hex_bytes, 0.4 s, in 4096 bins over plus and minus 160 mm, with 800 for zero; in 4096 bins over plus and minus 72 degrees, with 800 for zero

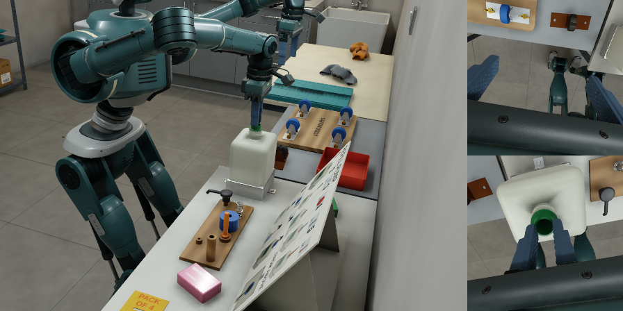R 96 488 1172, 1 100 -1, -32 0 -95, 20. L 199 375 1439, 0 100 0, -40 0 -92, 110. Base. Camera 707, 3 46 89, 100 -7 0

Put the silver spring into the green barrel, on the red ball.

80B83576780080080FC88800800800800800800000800800800
